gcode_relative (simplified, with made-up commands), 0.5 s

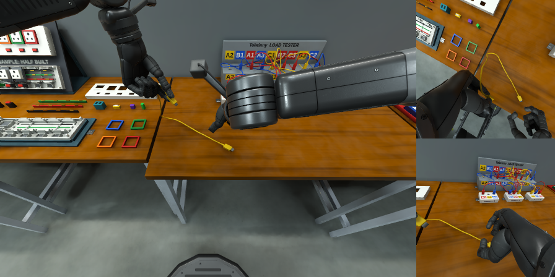R 523 -25 117, 20 40 -89, 87 -49 -2, 15, tips 17 26 106, 17 68 107, 7 43 74, -10 41 66, -22 39 59. L 547 108 193, -31 -66 -68, -28 -62 73, 0, tips 14 -36 125, 16 -54 126, 6 -45 63, -10 -42 56, -22 -42 51. Base. Head 0 36. Camera 199 1 428, 65 0 -76, 0 -100 0

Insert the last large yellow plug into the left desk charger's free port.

T1 G91 G1 X-4.9 Y-31.5 Z-57.2 A-16.7 B8.7 C-5.2 S15.3
T2 G91 G1 X0.0 Y0.8 Z0.2 A0.0 B0.0 C0.0 S0.4
